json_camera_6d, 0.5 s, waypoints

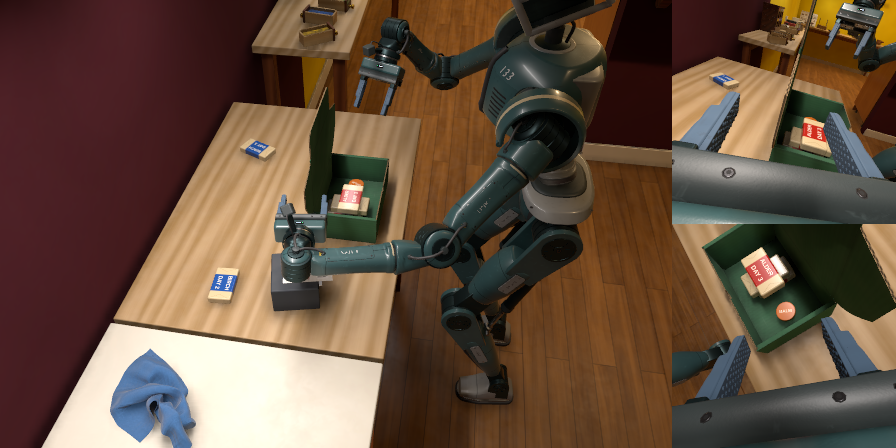R 94 -314 1647, -30 94 16, -86 -34 38, 70. L -74 -53 1418, 4 -65 76, 100 1 -4, 82. Base. Camera 1147, -2 -72 -70
{"right": {"position": [0.094, -0.314, 1.647], "rotation": [-0.410, 0.021, -0.912, -0.862, -0.338, 0.379], "gripper": 0.070}, "left": {"position": [-0.074, -0.053, 1.418], "rotation": [-0.021, -0.759, -0.650, 0.999, 0.010, -0.045], "gripper": 0.082}, "base": [0.000, 0.000, 0.000]}

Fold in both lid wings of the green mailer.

{"right": {"position": [0.008, -0.366, 1.666], "rotation": [-0.279, 0.118, -0.953, -0.944, -0.217, 0.250], "gripper": 0.070}, "left": {"position": [-0.073, -0.053, 1.418], "rotation": [-0.021, -0.759, -0.650, 0.999, 0.010, -0.045], "gripper": 0.082}, "base": [0.000, 0.000, 0.000]}
